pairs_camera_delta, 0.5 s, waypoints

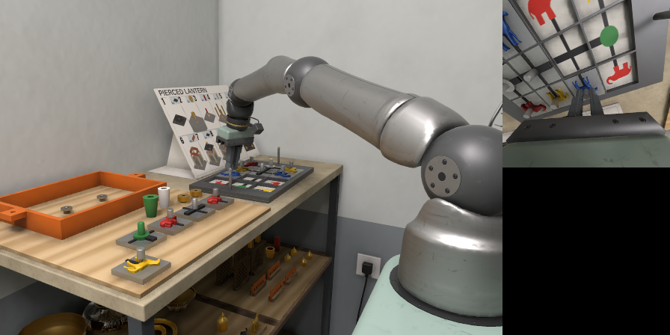R -60 -6 1213, -16 92 36, -69 16 -70, 12. Base. Camera 328, 1 -97 -24

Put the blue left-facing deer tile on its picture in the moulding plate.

position x=+0 y=+1 z=+0 rotation rx=+0.1 ry=+0.0 rz=+0.0 grip=+12 | base forward=+0 left=+0 turn_left=+0.0
